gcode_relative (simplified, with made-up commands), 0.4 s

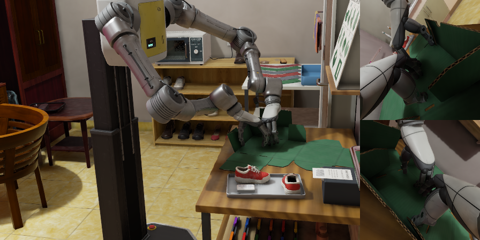R 530 17 28, 4 1 -100, 98 22 4, 66, tips 12 11 134, 24 93 135, 7 94 135, -11 94 131. L 595 95 20, 26 -7 -96, 3 100 -6, 47, tips 14 -19 133, 25 -84 136, 6 -82 135, -11 -84 131. Base. Camera 1005 -1643 673, -41 86 -30, 91 42 -5

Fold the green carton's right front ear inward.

T1 G91 G1 X34.5 Y-38.3 Z-0.4 A1.1 B-3.5 C7.6 S68.9
T1 M100 (thumb) -0.3 -2.5 0.0
T2 G91 G1 X-0.6 Y0.4 Z0.3 A0.0 B0.0 C0.0 S55.1
T2 M100 (thumb) 0.2 1.4 0.7
T2 M100 (middle) 1.0 -2.1 0.5
